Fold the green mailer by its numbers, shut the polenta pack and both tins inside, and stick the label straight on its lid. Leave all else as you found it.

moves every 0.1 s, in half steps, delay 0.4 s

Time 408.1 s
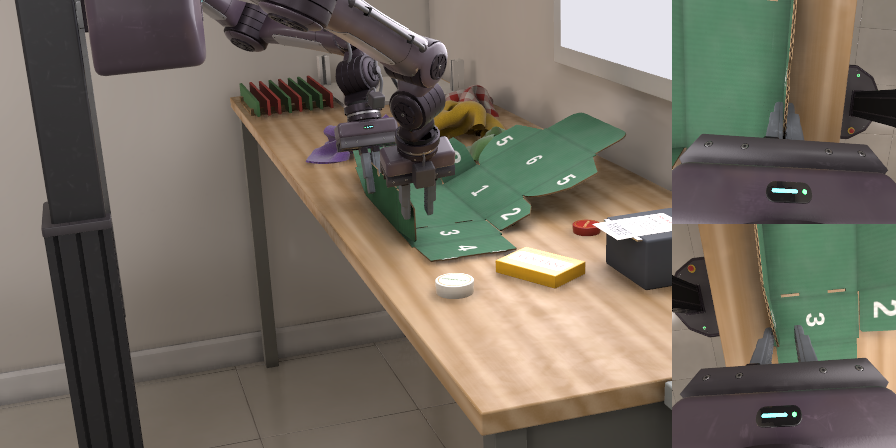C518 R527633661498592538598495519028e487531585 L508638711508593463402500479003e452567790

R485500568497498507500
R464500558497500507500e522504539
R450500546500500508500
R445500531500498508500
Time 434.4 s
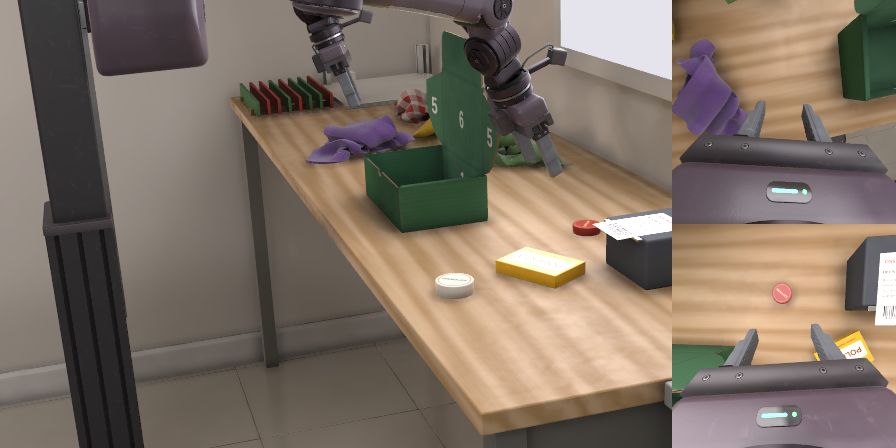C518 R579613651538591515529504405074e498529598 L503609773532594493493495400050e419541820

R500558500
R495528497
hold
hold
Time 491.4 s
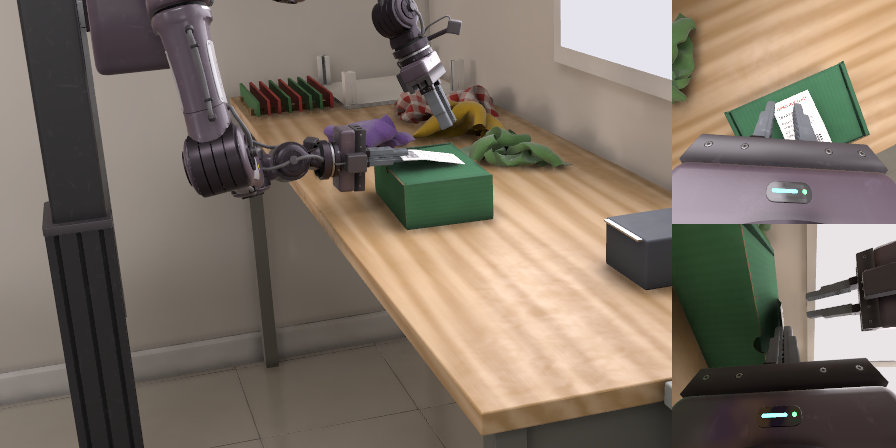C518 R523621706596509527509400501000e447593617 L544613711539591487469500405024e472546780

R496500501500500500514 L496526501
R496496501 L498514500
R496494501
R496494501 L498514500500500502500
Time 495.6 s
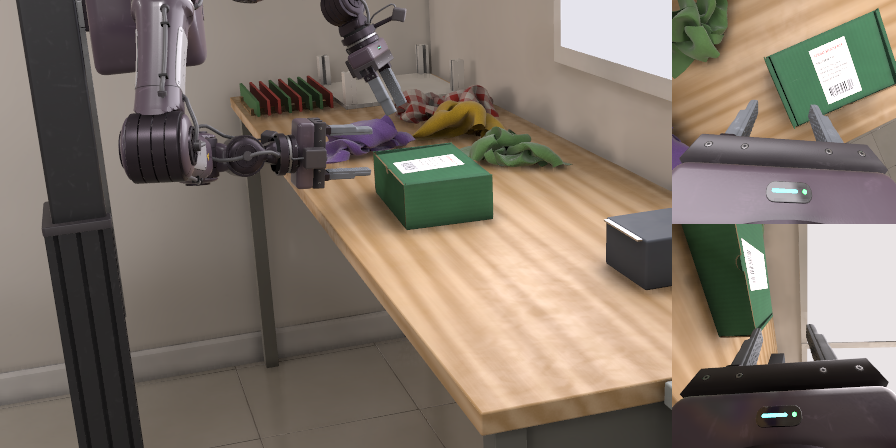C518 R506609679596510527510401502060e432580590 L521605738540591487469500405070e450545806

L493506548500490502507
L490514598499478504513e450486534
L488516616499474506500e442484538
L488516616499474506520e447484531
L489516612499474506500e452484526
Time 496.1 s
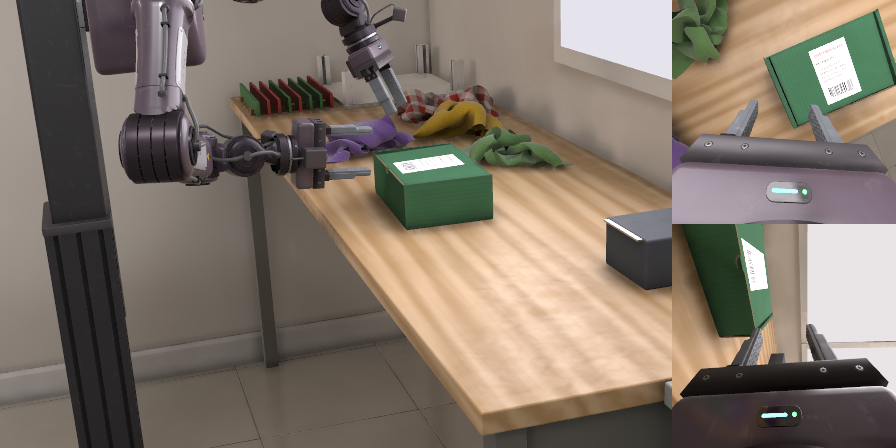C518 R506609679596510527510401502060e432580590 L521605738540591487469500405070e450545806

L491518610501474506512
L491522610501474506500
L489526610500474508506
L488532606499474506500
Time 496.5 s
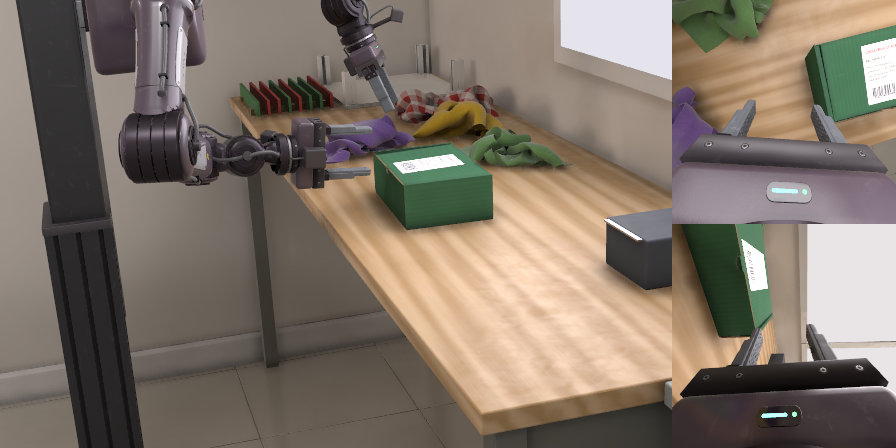C518 R506609679596510528510401502060e432580590 L519609764538593495489499401090e435541815

L489538604501474506508
L489542604501476506500
L490542598501478506500
L492534573501482504500
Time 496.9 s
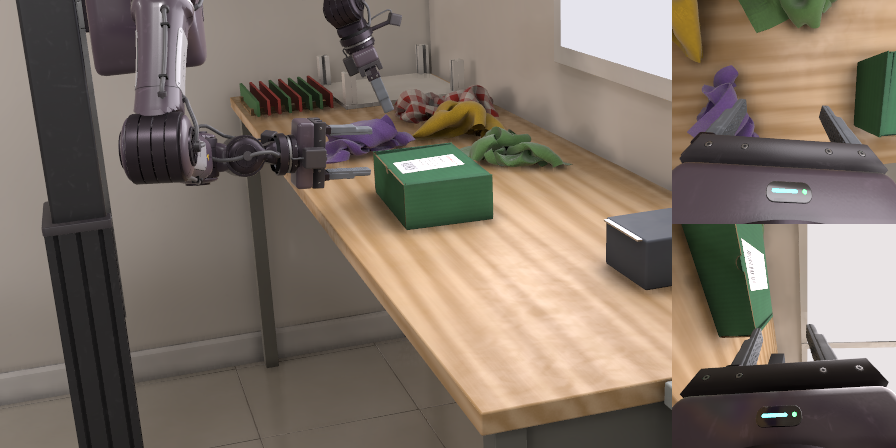C518 R506609679596510528510401502060e432580590 L518614786533594501507498400102e429540818

L495522546500488502500e506498499
L496508521
L499498504502498500500
hold
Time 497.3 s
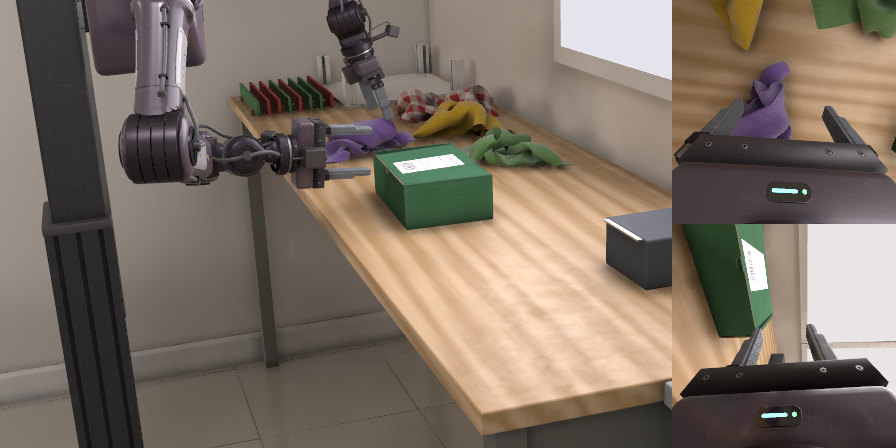C518 R506609679596510528510401502060e432580590 L516624811528596507527499404110e426541818

hold
hold
hold
L499496496
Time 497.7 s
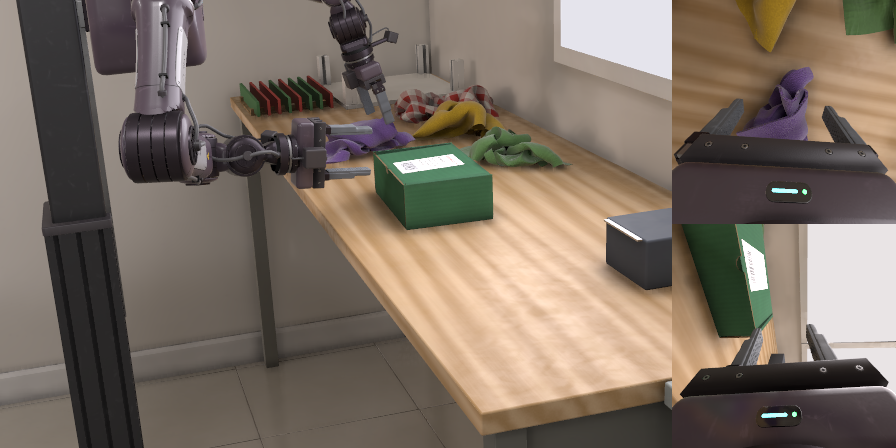C518 R506609679596510527510401502060e432580590 L516627816527596508531500405110e426540818

L499496494
hold
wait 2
L499524496
L499548496
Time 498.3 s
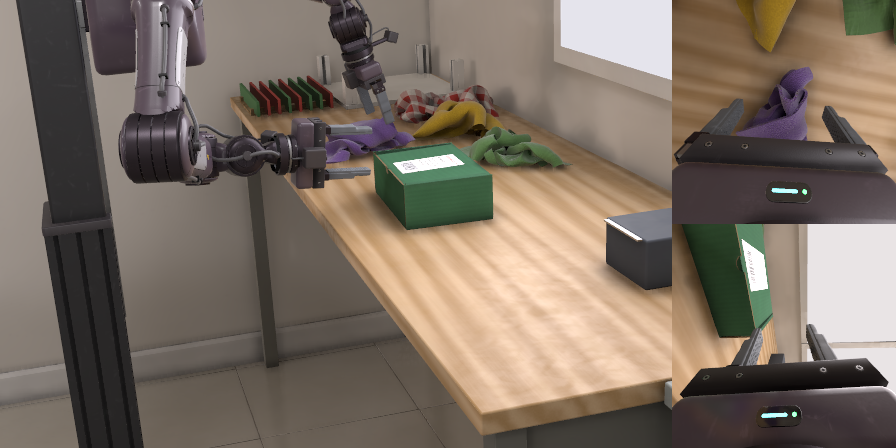C518 R506609679596510527510401502060e432580590 L516626815527596509531500405110e426540818

L504554499
L509548502500500500460
L508536500500500500460
L504520499500500500460
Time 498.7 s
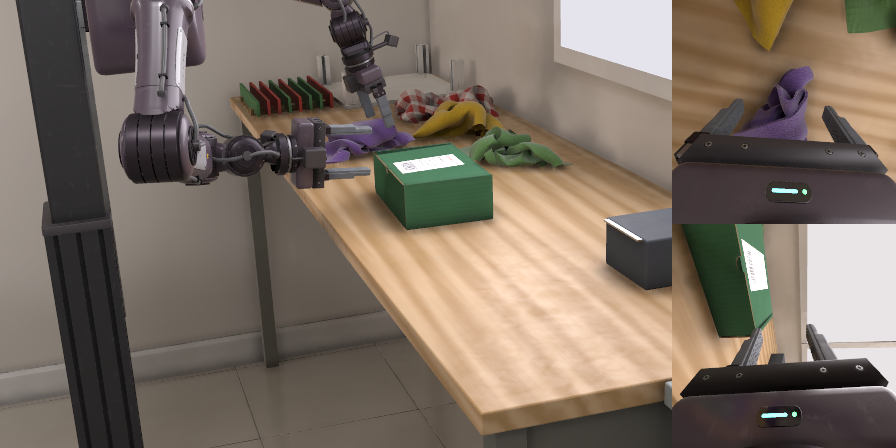C518 R506609679596510527510401502060e432580590 L516630815526596508531500405110e427541818

L502506498500500500460
L498500498500500500469
hold
L498496498502500500490
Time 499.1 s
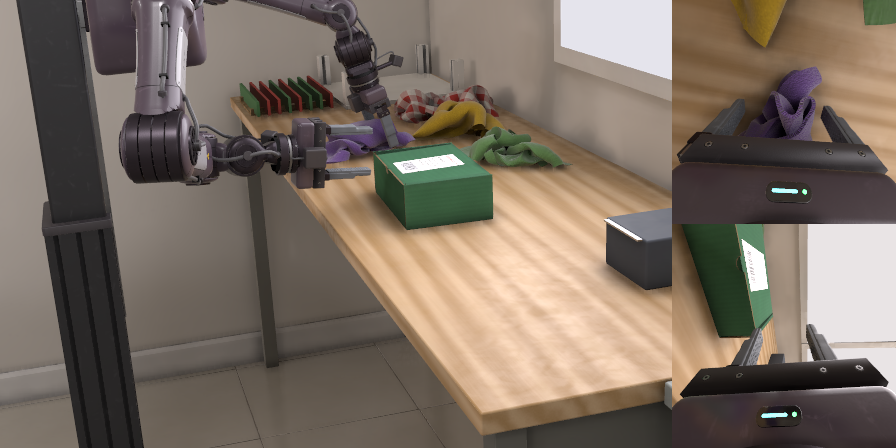C518 R506609679596510527510401502060e432580590 L518640816526596508531500405099e430546816

L500496498502500500490
L500496498500500500490
L500498498500500500490
L500498498500500500490
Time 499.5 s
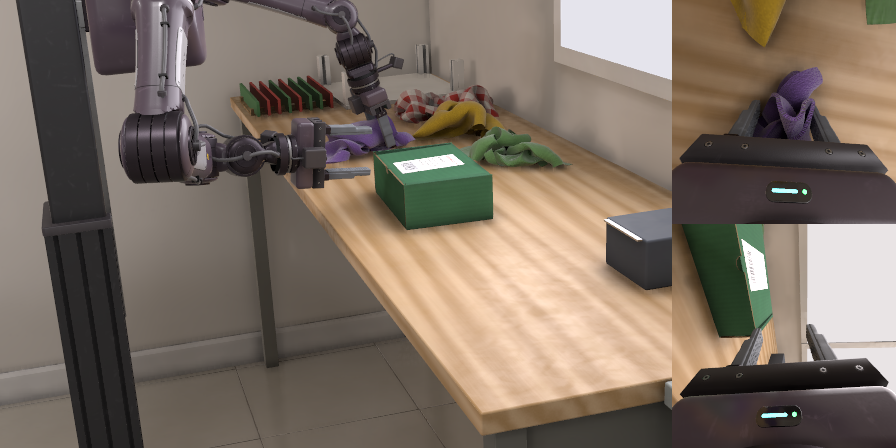C518 R506609679596510527510401502060e432580590 L518641816526596508531500405060e430546815

L497498496500500500490
L497498496500500500490
L498498498500500500490
L500498498500500500490
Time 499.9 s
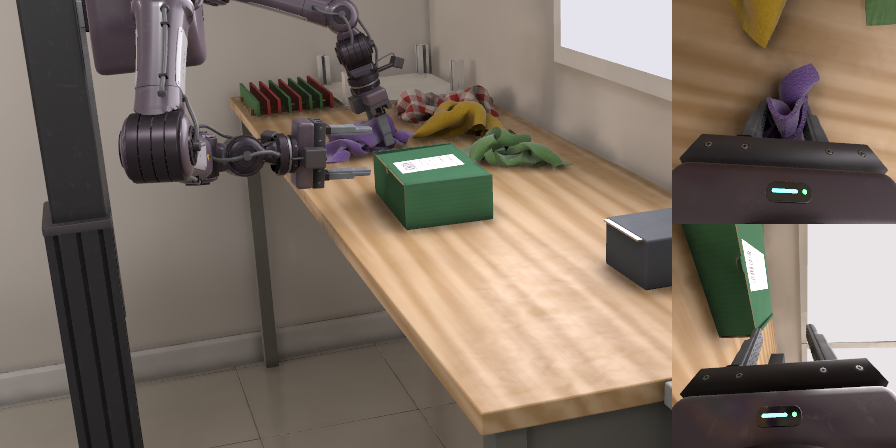C518 R506609679596510527510401502060e432580590 L518641816526596509531500405040e431546815

L500498498500500500490
L498498498500500500490
L498498498500500500491
L498498498500500500492
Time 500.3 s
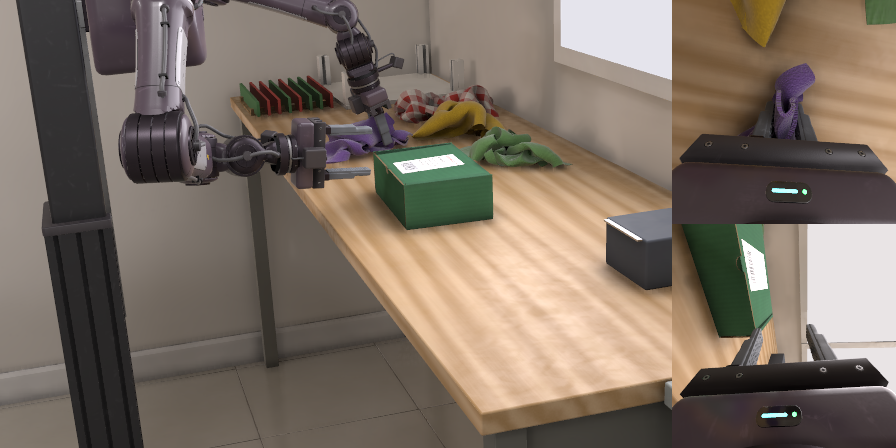C518 R506609679596510527510401502060e432580590 L518641816526596508531500405021e431546815

L498498498500500500493
L498498498500500500493
L498498498500500500493
hold
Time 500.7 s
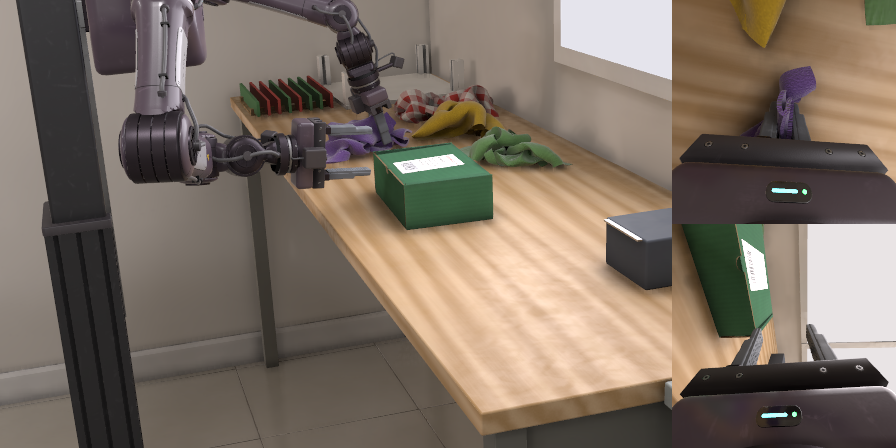C518 R506609679596510527510401502060e432580590 L518640816526596508531500405014e431546815

hold
L497470496501500496500
L493440493503500493500
L490414492504500491500
L489396488504500489500
L488390482502500489500
L489392476500500490500
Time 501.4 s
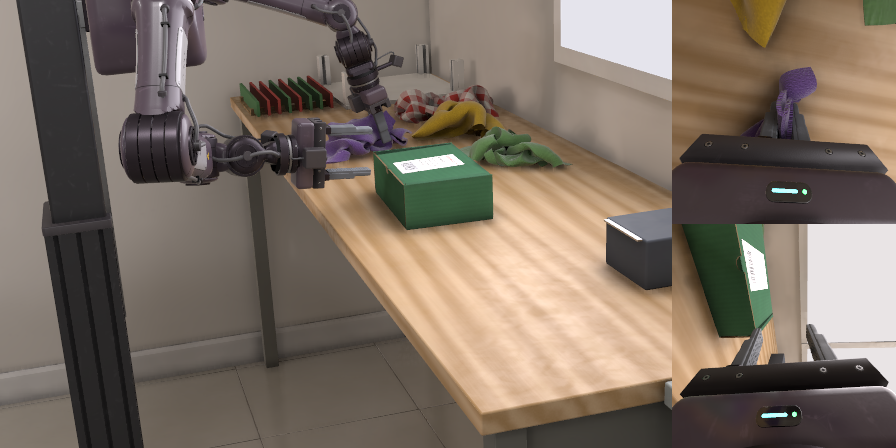C518 R506610679596510527510401502060e432580590 L518638816527596508531500405013e429545816

L490394467500500490500
L488400458498500490500e475466509
L484418438496502491500
L478440419497502493500
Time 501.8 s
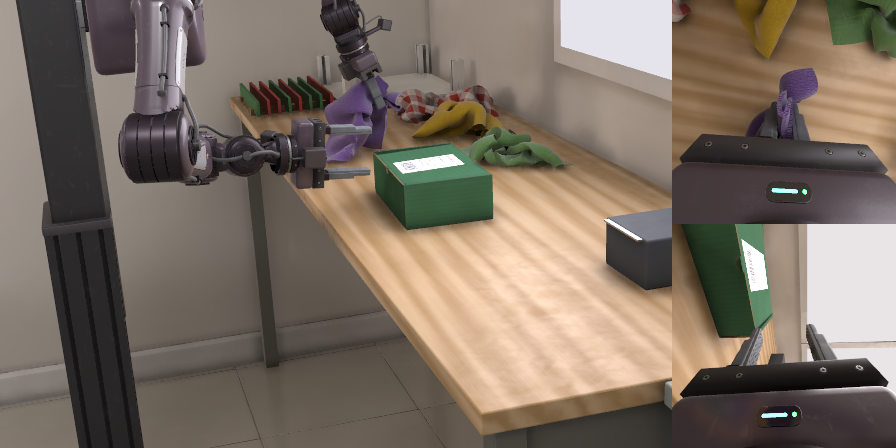C518 R506609679596510527510401502060e432580590 L516617813534593511531500405013e420537820

L476466405495502495500
L476486395493502497500
L475496391494502499500
L475500391492502500500
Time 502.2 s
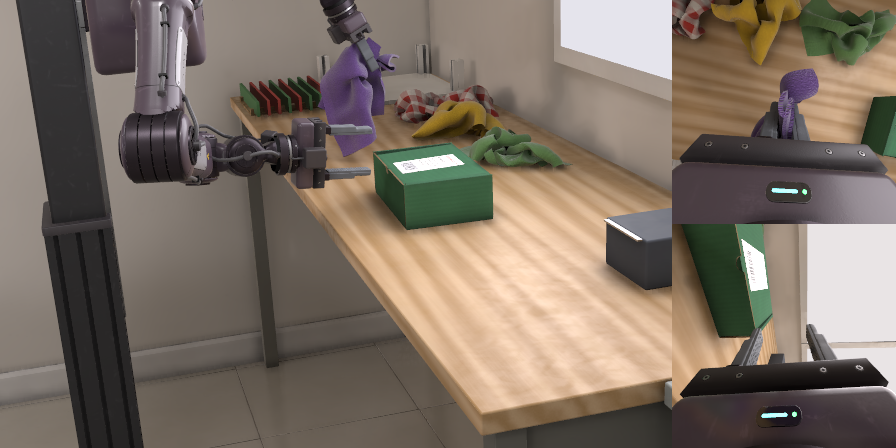C518 R506609679596510527510401502060e432580590 L512595802542590509530496405013e414530822

L477510392492502500500e549508491
L479526400494502501500e557500489
L493556430494502503500e546508487
L507584462495500507500e534528485
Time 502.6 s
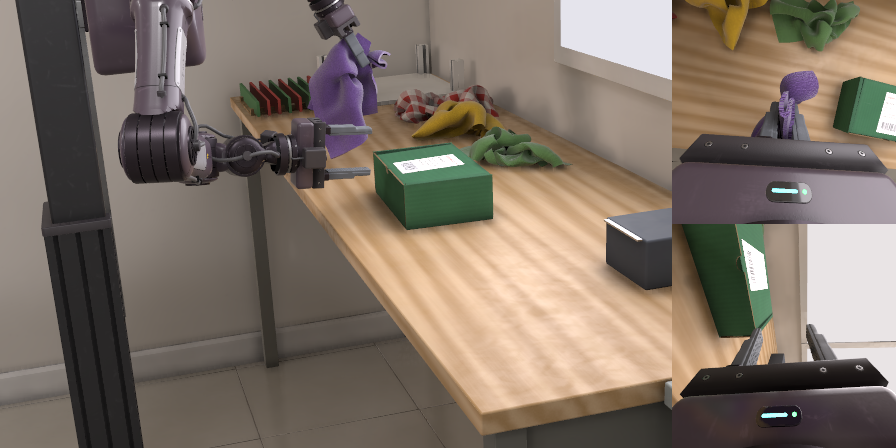C518 R506609679596510527510401502060e432580590 L507592779544589506529492405013e420533821

L526596485496500509500e530538484
L545594500496500509500e529544480
L556588505497500507500
L561586509497502507500
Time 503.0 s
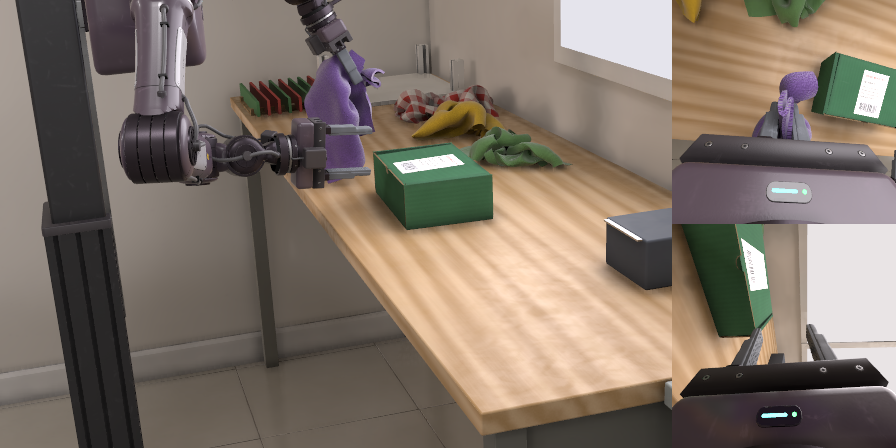C518 R506609679596510527510401502060e432580590 L504601761542591502528489405013e431536818

L563584510498502509500
L559578509498500509500
L546560507497500507500
L529540505498500502540
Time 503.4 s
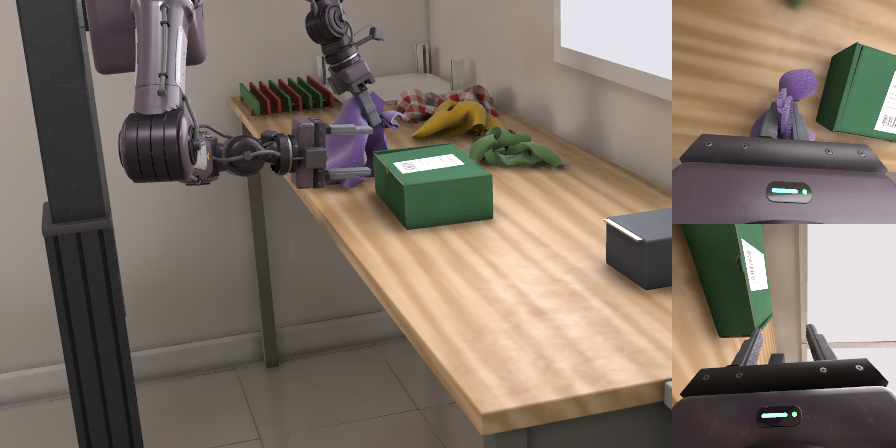C518 R506609679596510527510401502060e432580591 L514622761536593501529490405013e439545812

L513518504498500500540
L502504502498500500540
L500498500500500500540
L498498498500500500540
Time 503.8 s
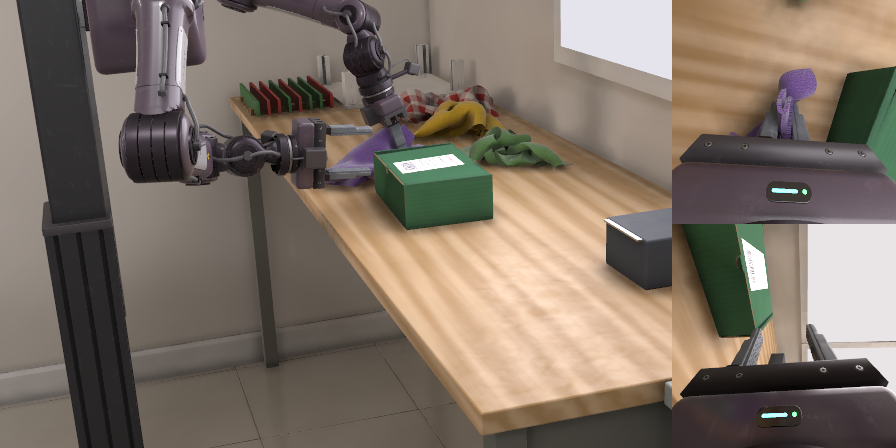C518 R506610679596510527510401502060e432580590 L526637763530595500529490405013e447550806

L498498500500500498540
L498498500500500498533
hold
hold
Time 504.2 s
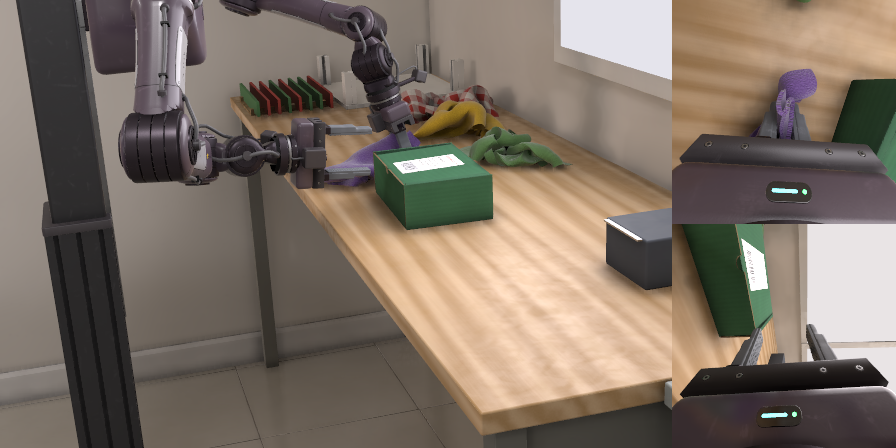C518 R506609679596510528510401502060e432580590 L527639763529596499529490405030e448551804

hold
hold
hold
hold
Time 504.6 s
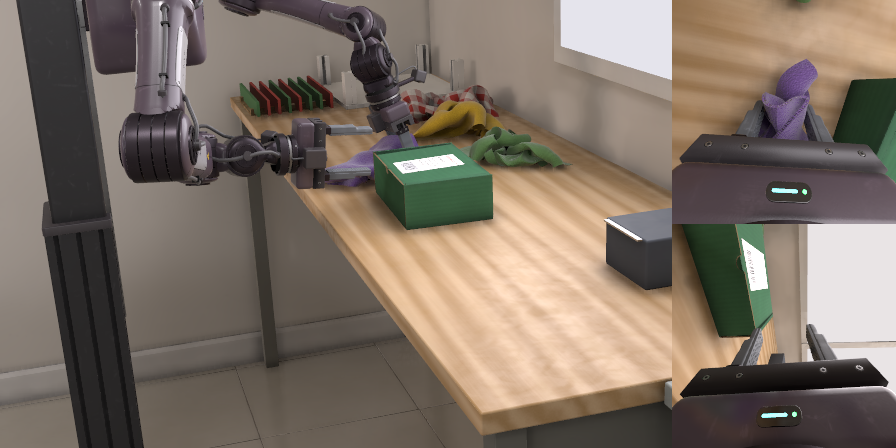C518 R506609679596510527510401502060e432580590 L527639763530596499529490405055e448551805

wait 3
L498490498
L487448498501500496500e491476518
L476402501504498491506
L456390502504498489500
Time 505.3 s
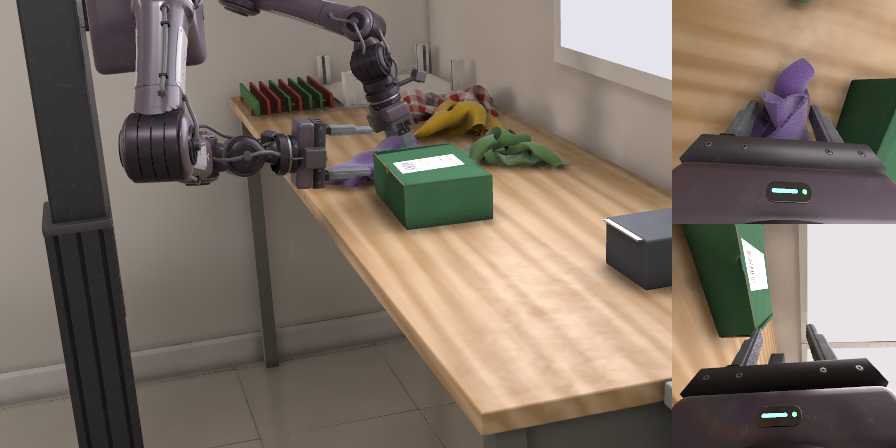C518 R506609679596510527510401502060e432580590 L527639763530596499529490405070e448551805

L438398506504500489516
L423408511504500491500
L419418514503500493520
L435438511501500496500
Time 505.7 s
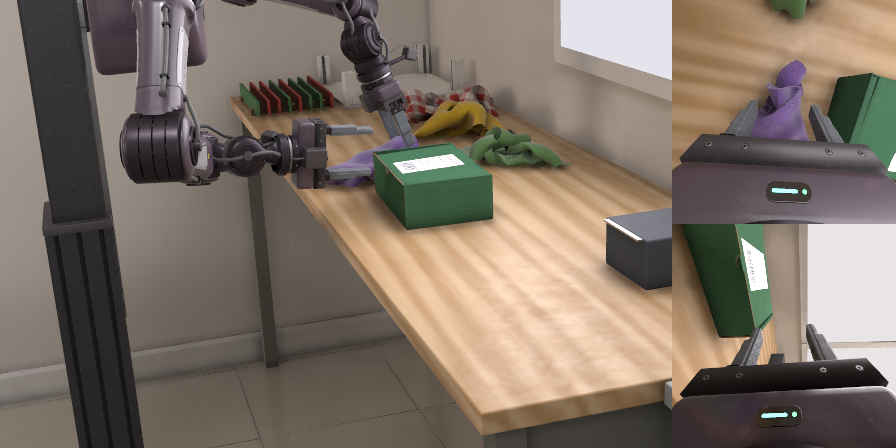C518 R506609679596510528510401502060e432580590 L524625763534594501529490405070e445547809

L456460506502500498500
L478482502
L492494500500500500500
hold
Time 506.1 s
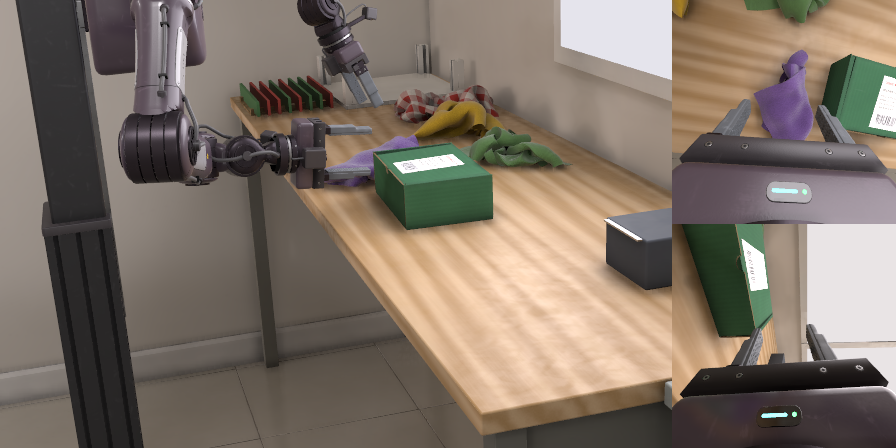C518 R505609679596510528510400502060e432580590 L507605766541591503529490405090e429537818

hold
hold
hold
hold
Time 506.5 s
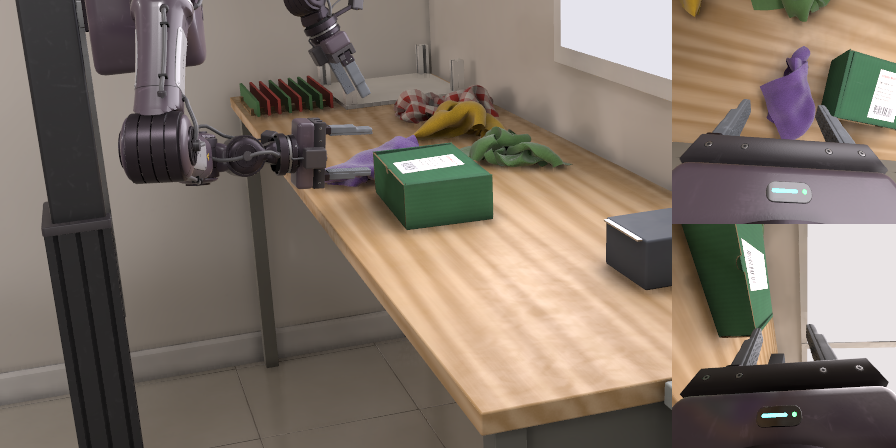C518 R506610679596510527510401502060e432580590 L504602767541591503529490405090e426536819

hold
hold
hold
hold
